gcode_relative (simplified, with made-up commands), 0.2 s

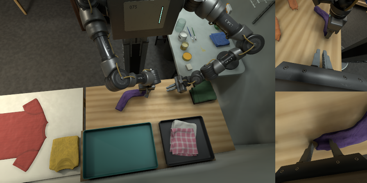R 334 7 815, -1 -4 -100, -4 -100 4, 52. L 372 163 898, -3 -69 -72, -100 4 0, 9. Base. Camera 734 -165 1831, -37 11 -92, 16 99 5

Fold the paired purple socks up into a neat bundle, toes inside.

T1 G91 G1 X-0.5 Y-2.8 Z0.0 A-0.2 B0.0 C0.0 S39.8
T2 G91 G1 X0.0 Y0.0 Z0.0 A0.0 B0.0 C0.0 S9.6
